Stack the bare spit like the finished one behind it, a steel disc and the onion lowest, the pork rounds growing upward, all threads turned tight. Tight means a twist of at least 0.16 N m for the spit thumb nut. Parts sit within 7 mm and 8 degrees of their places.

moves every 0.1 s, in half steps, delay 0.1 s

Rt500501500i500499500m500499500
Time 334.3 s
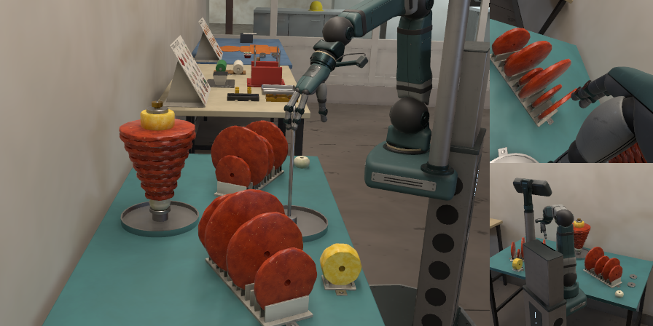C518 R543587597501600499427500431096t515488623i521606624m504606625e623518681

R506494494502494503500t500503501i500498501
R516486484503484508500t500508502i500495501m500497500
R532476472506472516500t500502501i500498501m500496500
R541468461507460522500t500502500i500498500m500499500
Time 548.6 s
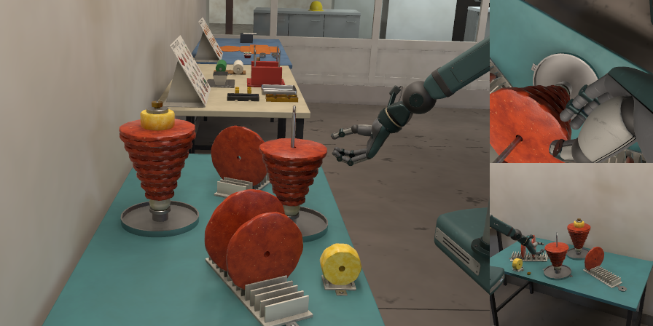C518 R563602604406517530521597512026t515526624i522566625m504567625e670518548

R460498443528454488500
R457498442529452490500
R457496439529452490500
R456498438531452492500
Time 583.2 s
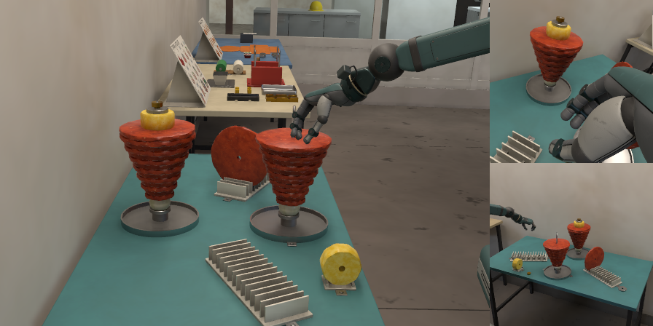C518 R534585558461590482443492582026t515526624i521568625m504568625e650521506

R473490463533456485500
R473490463533456485500
R475492462534456487500
R476494463534456487500
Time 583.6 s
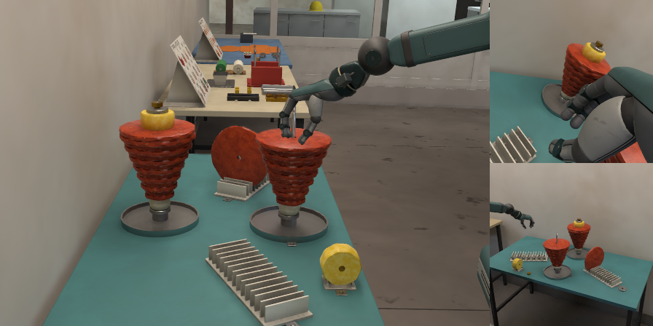C518 R530583552474596492422484561026t515526624i521568625m504568625e648522506

R475492462534456487500
R475492462534456487500t500499500
R476492461534456487500
R477494462536456488500
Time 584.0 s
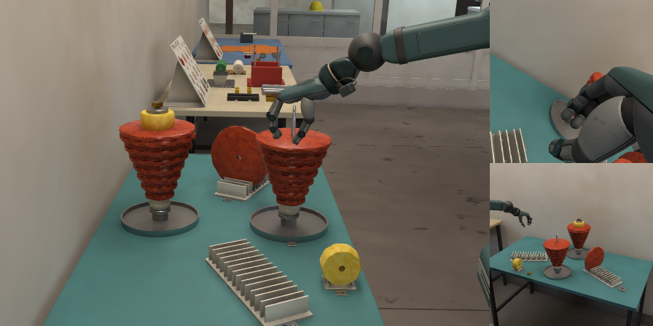C518 R525582545484598513405481525027t515526624i521568625m504568625e644523505

R477494462536456488500
R479494461537456490500
R480494463535456491500
R480494463535458491500
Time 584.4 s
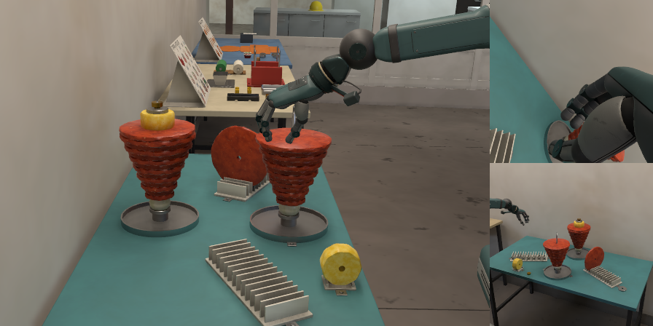C518 R521580539485594531401486494027t515526624i521568625m504568625e642524504

R478494464535458491500
R479496461538456492500
R480494463538456492500
R482496466534460494500
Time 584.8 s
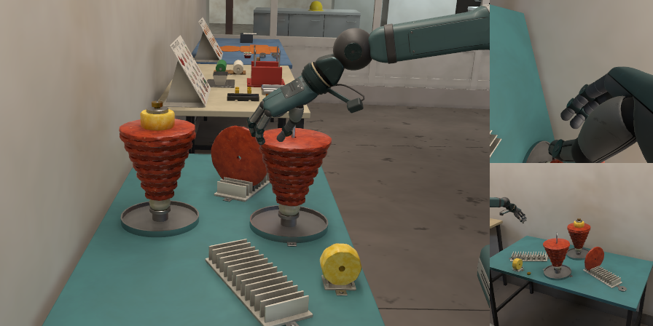C518 R516579533479585549407498462027t515526624i521568625m504568625e639525502

R486498471528468496500
R490498478521476496500
R495498489511486498500
R498498497504496499500
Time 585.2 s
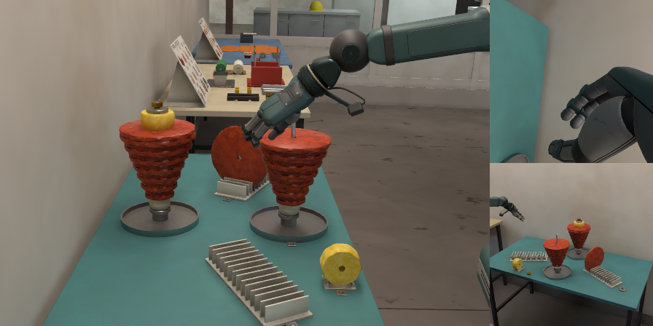C518 R513578528469575559419512442027t515526624i521568625m504568625e638525501

hold
hold
hold
B503500501
B508500502
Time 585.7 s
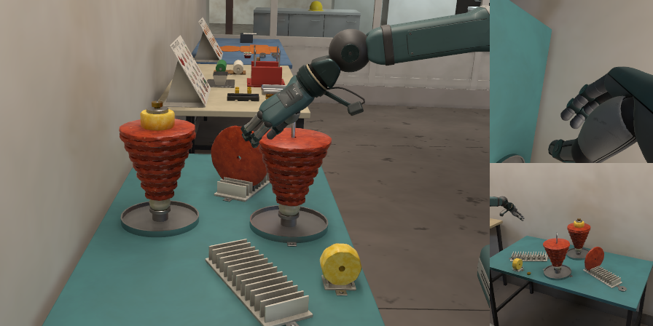C518 R513578527468574560420513441027t515526624i521568625m504568625e638525501

B514500504
B520500505
B525500507
B531500509
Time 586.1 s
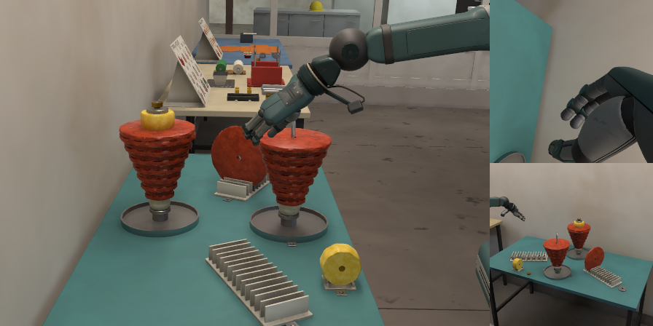C518 R513578531468574559421513441027t515526624i521568625m504568625e638525505

B536501511
B542501512
B547501511
B552501511
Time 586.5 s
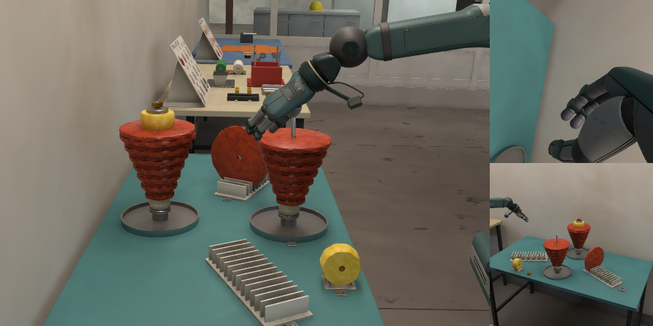C518 R514578540466574558422513438027t515526624i521568625m504568625e640525519

B556501513
B560501513
B563501514
B567501515
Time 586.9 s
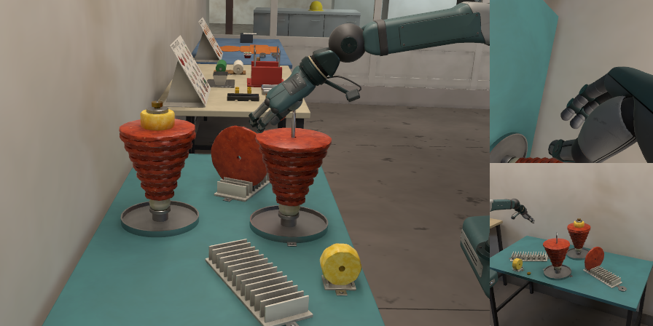C518 R516578560464574557425513435027t515526624i521568625m504568625e643525546

B570501517
B573501517
B574501518
B576501518
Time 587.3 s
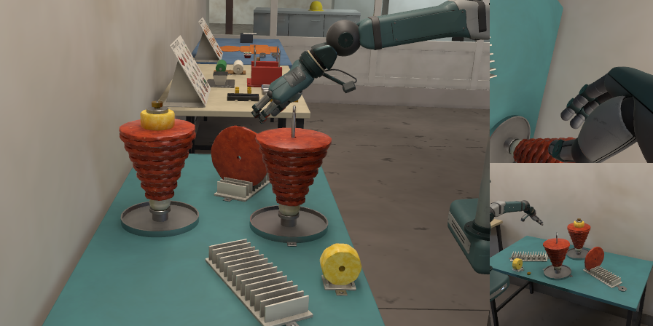C518 R517578578461574555428513432027t515526624i521568625m504568625e644525566

B578501518
B579501519
B579502519
R501500497500500500500 B578502519
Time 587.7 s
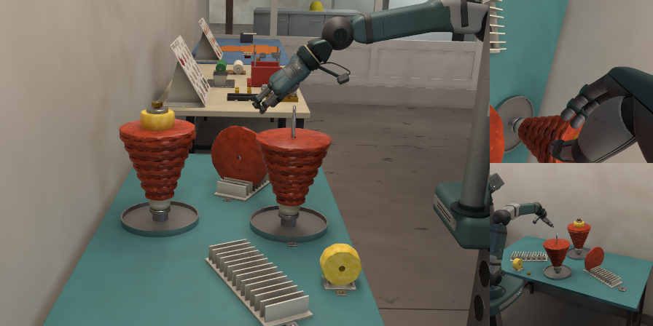C518 R517578604458574553432513428027t515526624i521568625m504568625e645525604

R501500497 B578502518
B577501517
R500500500 B577501517
B575501517
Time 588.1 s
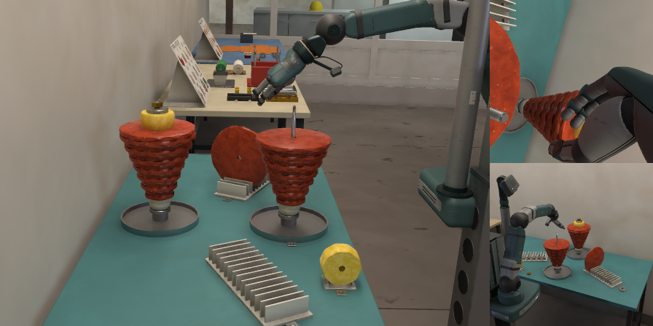C518 R516578624456574551435513425027t515526624i521568625m504568625e644525626

B573501518
B570501517
B567501516
B563501515
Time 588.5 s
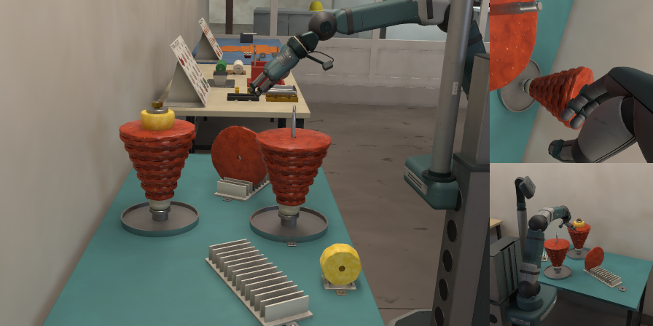C518 R514578646453574549439513422027t515526624i521568625m504568625e642525655

B559501514
B555501513
B551501512
B547501510
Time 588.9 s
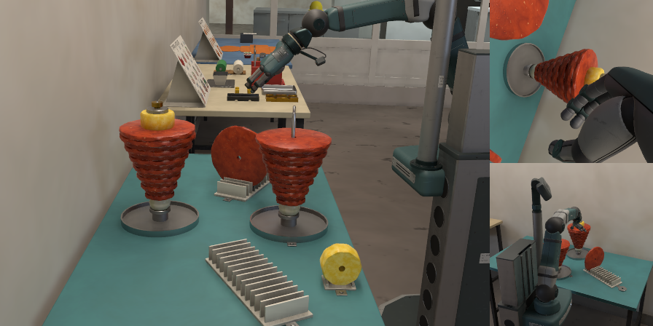C518 R512578664451574547443513419027t515526624i521568625m504568625e639525678

B542501509
B536501507
B530500506
B525500505
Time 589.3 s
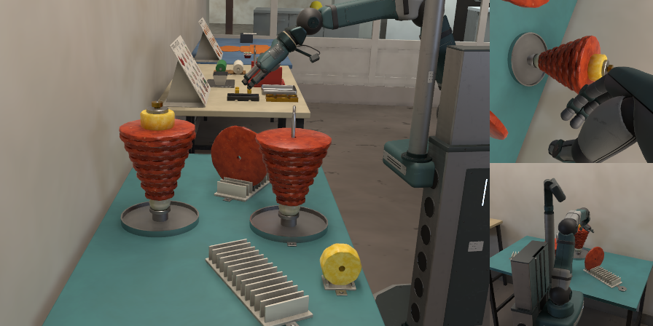C518 R509578677450574545445513418027t515526624i521568625m504568625e636525694

B519500505
B514500504
B508500502
hold
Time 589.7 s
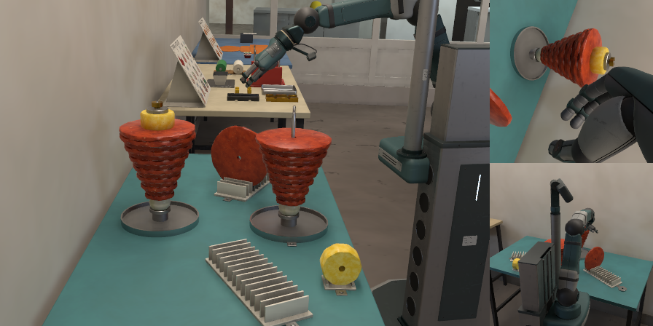C518 R508578683449574545446513417027t515526624i521568625m504568625e634525702

hold
hold
hold
hold
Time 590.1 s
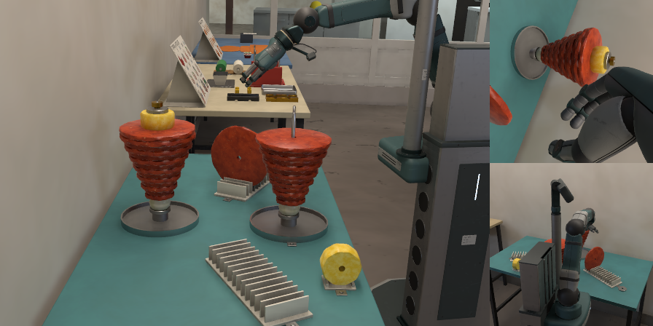C518 R508578684449574545446513417027t515526624i521568625m504568625e634525703

hold
R499528496
R499560491499500498500
R500598486
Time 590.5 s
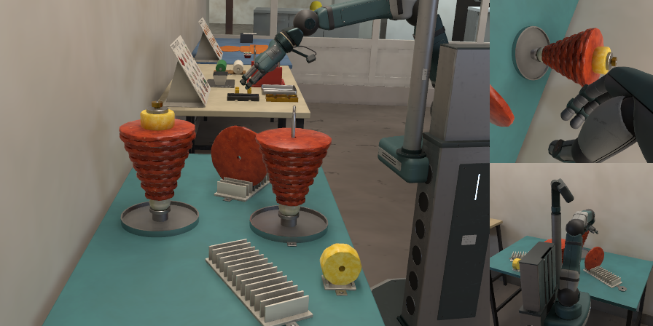C518 R508581683449574544446513417027t515526624i521568625m504568625e634525702

R501618483499498498500
R501630483499498498500
R500626486
R501620490499500498500
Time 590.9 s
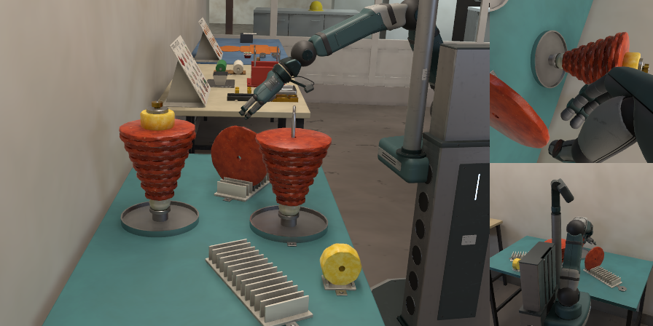C518 R508608680450575543447513416027t515526624i521568625m504568625e627529700

R501608494t500501500m500499500
R502586496
R503562498
R502542499t500505499i500497499m500498499
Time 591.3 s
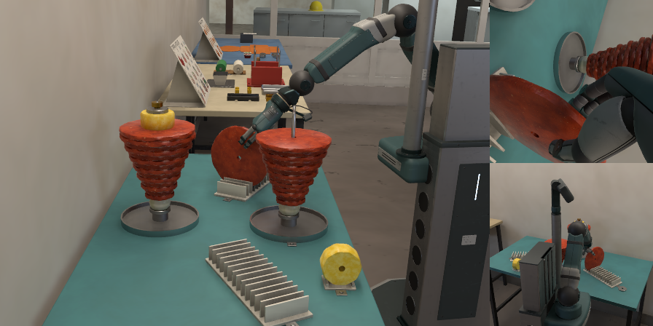C518 R508626679450575543447513416026t515526624i521568625m504567625e621533699

R500530500t500505500i500496500m500495500
R500518500i500496500
R502506499t500503500m500496500
Rt500504500i500496500m500495500
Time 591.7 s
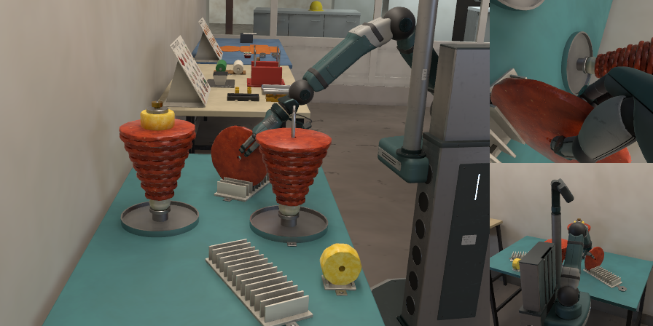C518 R508631679450575543447513416018t515531624i521564625m504563625e618535698

Rt500504500i500496500m500495500
Rt500504500i500496500m500495500
Rt500499500i500496500m500500499
Ri500495500m500501499
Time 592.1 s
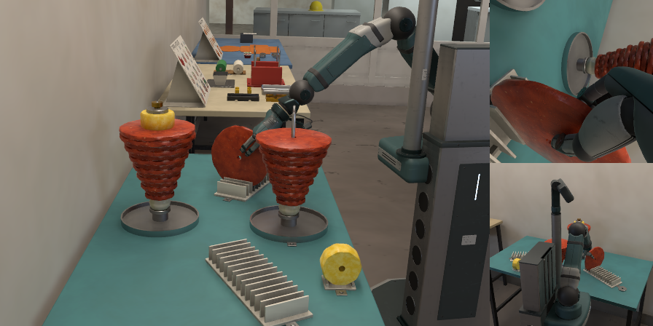C518 R508631679450575543447513416012t516533625i521560625m504560626e618535698

Rt500509497i499496498m500496498
Rt502523492i499490495m500492497
Rt503533486i499483492m500488496
Rt504532486i499481492m500488495
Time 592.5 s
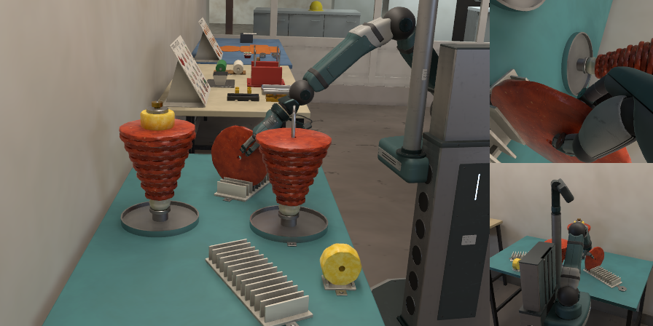C518 R508631679450575543447513416009t515535624i521559625m504559625e618535698

R500498500t504530486m501488495
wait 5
R501500504
hold
hold
hold
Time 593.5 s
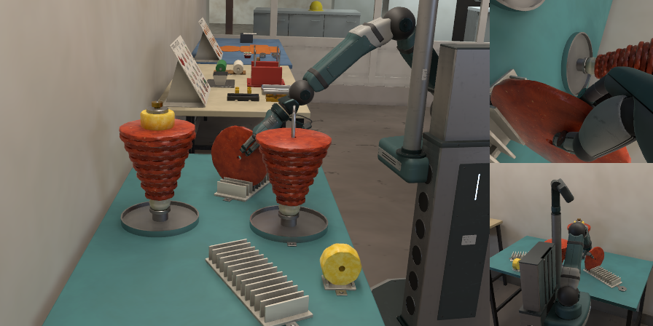C518 R508631679450575543447513416008t515536624i521558625m505559625e618535698

R499470503
R502438506502500499500
R506402516509494496500
R512384528521486491500m500487494
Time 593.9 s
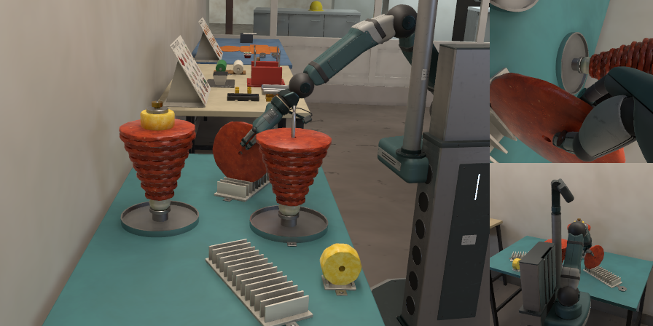C518 R508624679451575543448514416008t516536624i521558625m505559626e620534698

R515378545532476486500
R522382558538470482500
R524388565540464481500t502528487i499480491m500488493
R528390570541460482500
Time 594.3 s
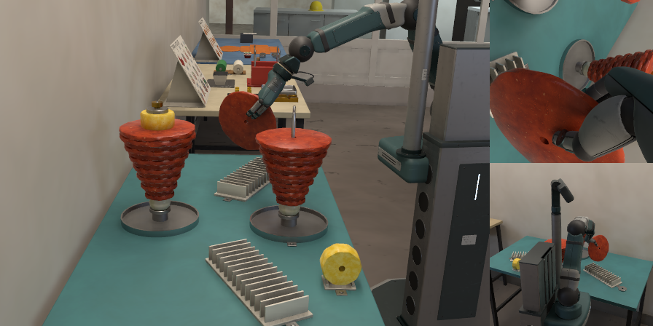C518 R512600688450570551466538414007t517536624i521559625m504558626e628528702

R528396575540458488500
R530404578539456493500
R532414584538454499500
R533424586538454506500
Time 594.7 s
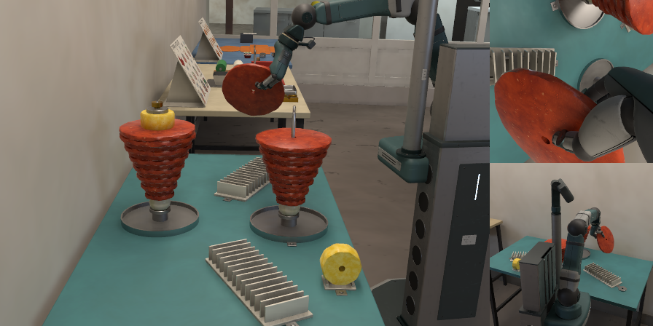C518 R517580702439560552495562422007t517536624i520559625m503557625e635525705

R535438585538456513500t501528487
R534450583538460518500
R533464579539464522500
R532474577539466527500
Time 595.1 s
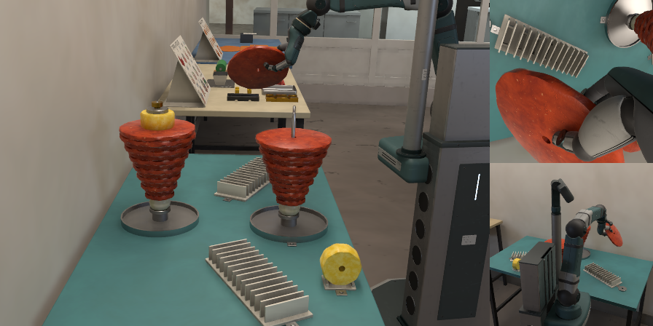C518 R523568717420541544509580441007t517536624i520559625m503557625e647520709

R530482574542470530500t500528487
R528490570543476532500
R524498565544480533500
R523502559543484532500
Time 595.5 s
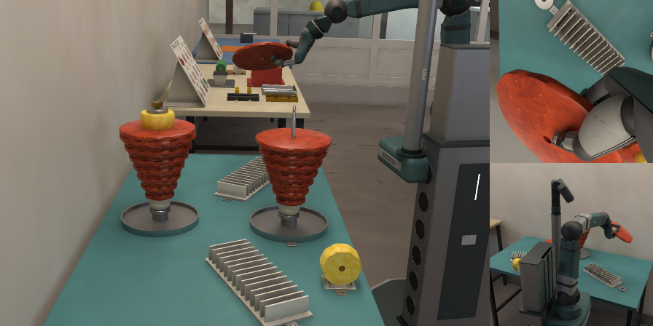C518 R528564730407512534500595468007t516536624i520559625m503557625e662518710

R520502549537488526500
R514502536527494518500
R509500521515498512500t499528487
hold
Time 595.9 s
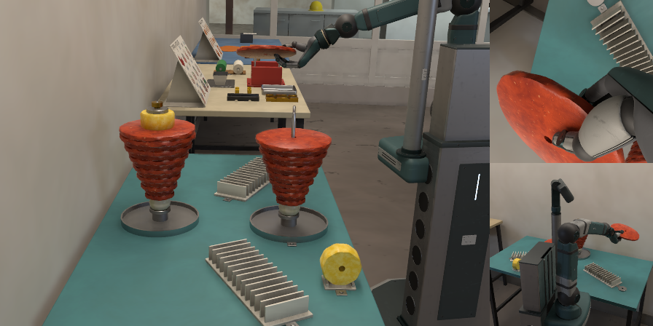C518 R532564739404489526486599490007t516536624i520559625m503557624e669518709

R501498502501500502500
hold
hold
B497500507
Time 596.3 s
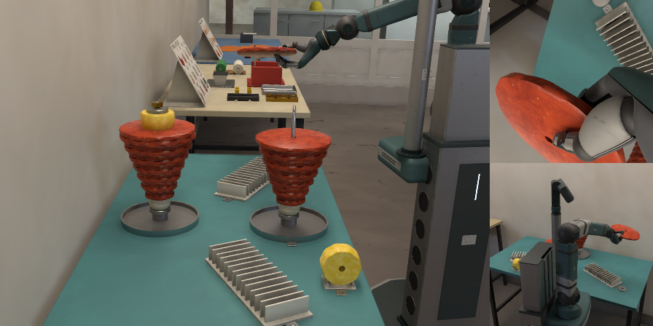C518 R532564739404488526486599491008t515536624i520559625m503557624e669518709

B491500519
B485500535
R501496494 B479499549
R501496497 B474499561
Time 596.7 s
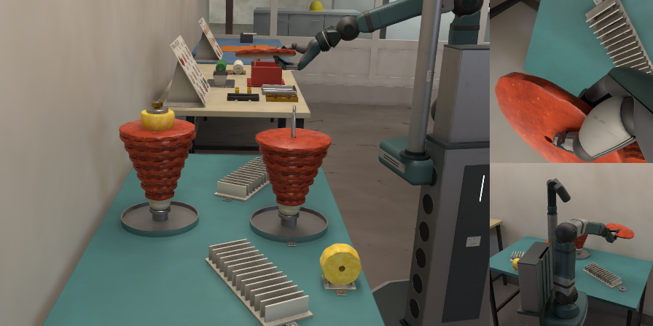C518 R529564722402489518486599489008t515536624i520559625m503557624e669518704

B470498569
B467498575
R502498499 B465497579
B465497578
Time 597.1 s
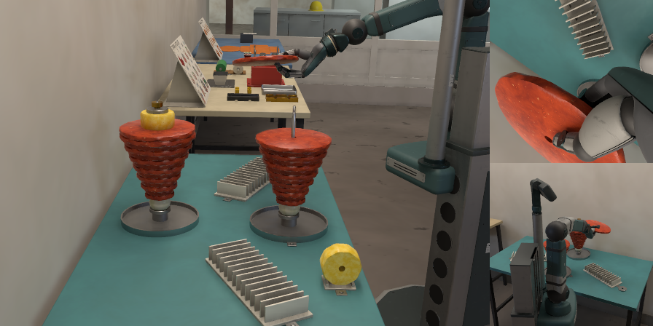C518 R530564685401489500489599487008t515536624i520559625m503557624e670518694

B467498576
B469498569
Rt499528487 B473498562
B477498553
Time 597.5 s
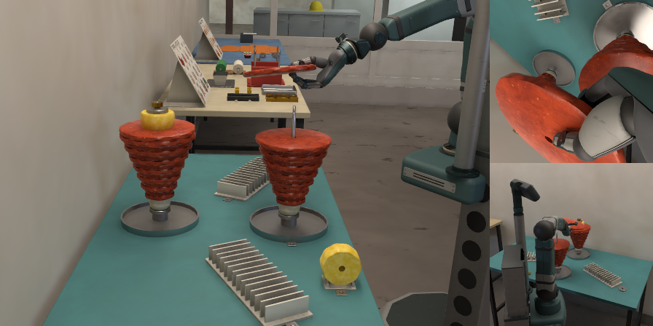C518 R540564638403488477492599485008t515536624i520559625m503557624e675518678

R501498502 B483499539
B489499524
R499498503 B495499511
R498498504
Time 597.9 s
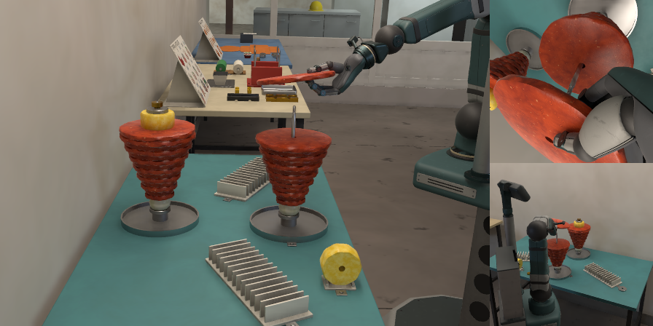C518 R546564623405488469493599484008t514535624i520558625m503558624e677518674

hold
hold
hold
R501524502
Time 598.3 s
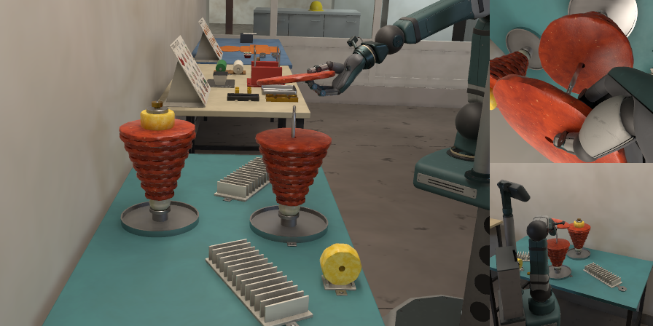C518 R546564624405488470493599484008t514535624i520558625m503558624e677518674

R499550503
R499562503
R501552502
R503532501
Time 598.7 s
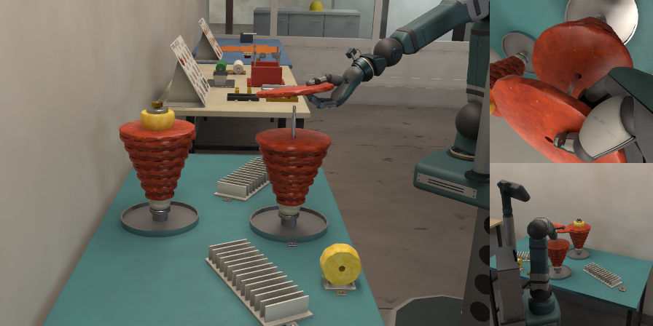C518 R546573624405488470493599485008t514535624i520558625m503558624e675518673

hold
R500498500
hold
hold
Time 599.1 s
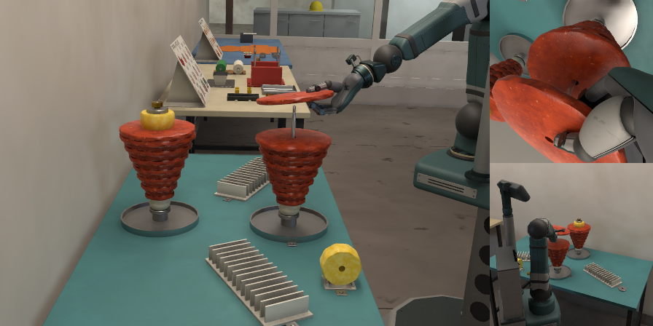C518 R546576624405488470493599485008t514535624i520558625m503558624e673518672

hold
R498504501497500507500
R498508501495500511500
R499514503495500511500
R499514503497500509500
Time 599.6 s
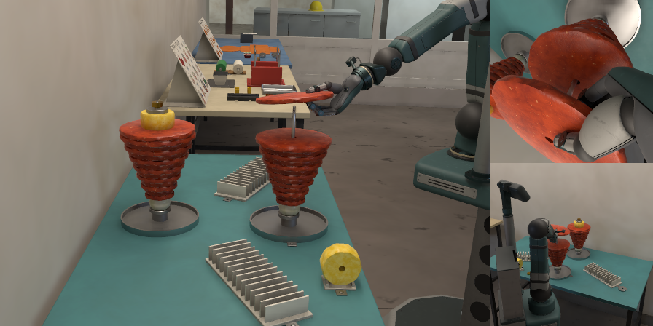C518 R545577624406485470490598483008t514535624i520558625m503558624e673518672

R501510502
hold
R500498500498500501500
hold
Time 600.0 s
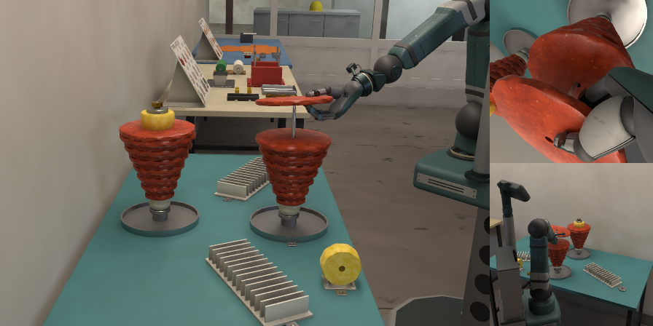C518 R545579624406481470486597482008t514535624i520558625m503558624e671518671

hold
R500502500
R503506501
R501510502
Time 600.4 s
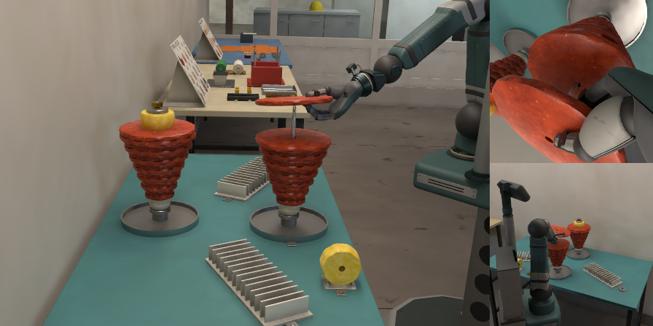C518 R545579624406481471486597482008t514535624i520558625m503558624e671518671

R500510500
R500510500
R502510499
hold
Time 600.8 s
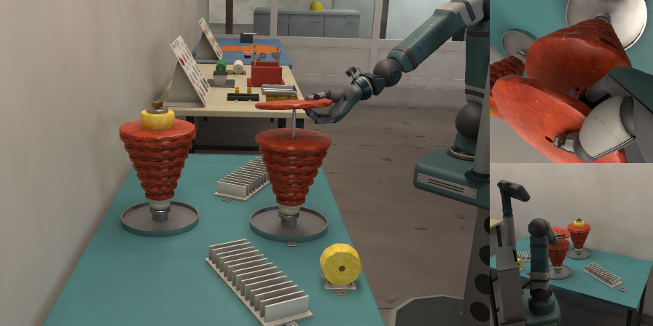C518 R545582624406481471486597482008t514535624i520558625m503558624e670518670

hold
hold
hold
hold
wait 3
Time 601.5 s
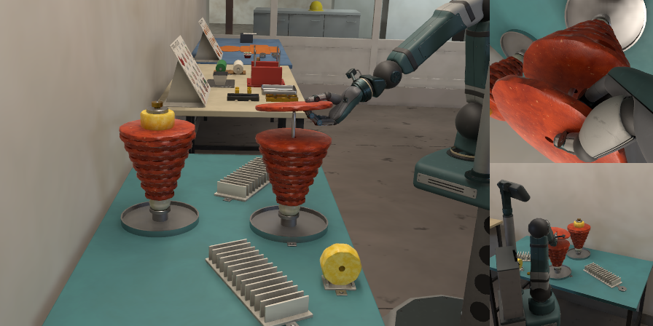C518 R545583624406481470486597482008t514535624i520558625m503558624e669518670

R500510500502500496500
R500524500505500489500
R500530500506500484500
R503526501506500484500t500522492i500486495m501490496
R503514501t500508498i500495499m501497499
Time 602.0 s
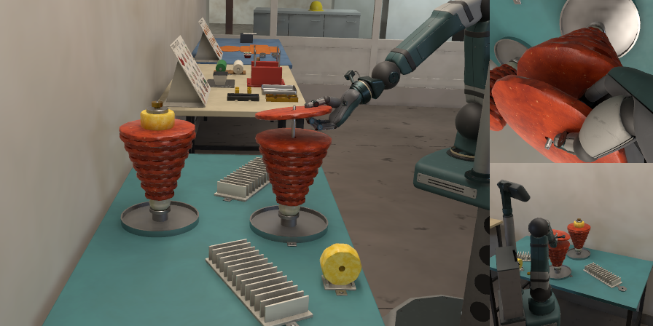C518 R545587624405489470493599485008t514535624i520558625m503558624e668518670

Rt500499500i500501500m500501500
Rt500497500i500503500m500503500
R500498500t500496499i500504499m499503499
hold
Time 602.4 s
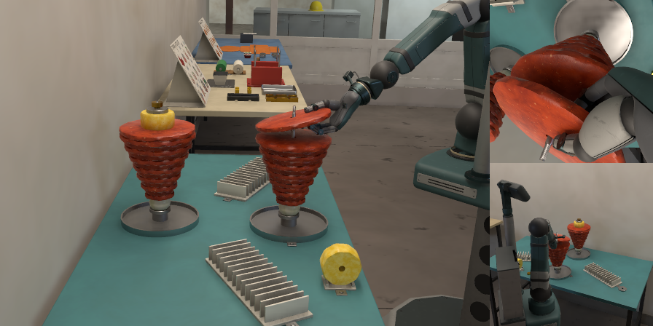C518 R546590624405493470497599486015t514533624i520563625m503562625e667518669

R498500501500500500500m500500499
hold
Rt501502500i501500500m502499500
Rt502506499i501498500m502498500
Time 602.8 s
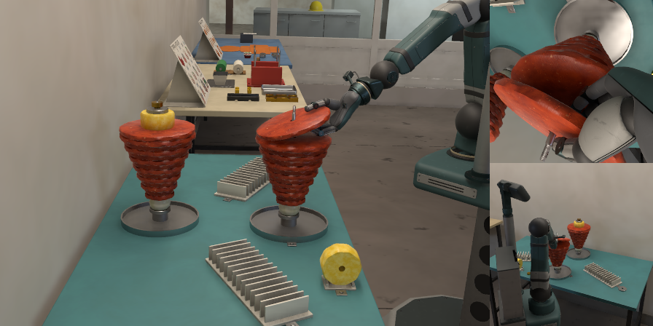C518 R546590624405493470497599486020t514530623i520564625m502565625e667518669

Rt502511498i501494499m501496499
Rt502512497i500492498m501494498
Rt500507498
Rt500503499i500494498m500496499
